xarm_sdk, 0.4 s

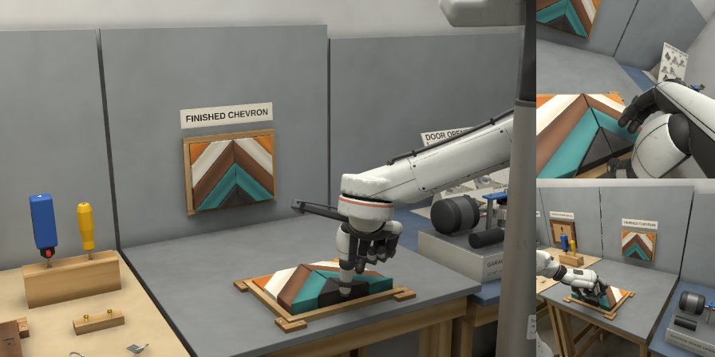R 365 261 66, 26 6 -96, 87 -44 21, 58, tips 22 27 177, 34 106 178, 9 106 178, -14 57 94, -31 55 85. Base. Camera -673 541 533, 96 -11 -24, -12 -99 -3
arm.set_servo_cartesian([365.4, 261.4, 66.4, 167.7, -9.5, 65.2])
arm.set_gripper_position(362)
arm.move_thumb(21.8, 26.6, 176.7)
arm.move_index(34.1, 105.8, 178.1)
arm.move_middle(8.6, 106.1, 178.3)
arm.move_ring(-14.2, 57.1, 93.5)
arm.move_little(-30.7, 55.2, 84.9)
base.move(0.0, 0.0, 0.0)

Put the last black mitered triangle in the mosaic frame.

arm.set_servo_cartesian([360.8, 236.3, 137.1, 173.8, -5.0, 64.5])
arm.set_gripper_position(361)
arm.move_thumb(21.9, 26.7, 176.7)
arm.move_index(34.1, 105.9, 178.1)
arm.move_middle(8.6, 106.6, 178.2)
arm.move_ring(-14.3, 57.8, 92.8)
arm.move_little(-30.3, 55.3, 85.0)
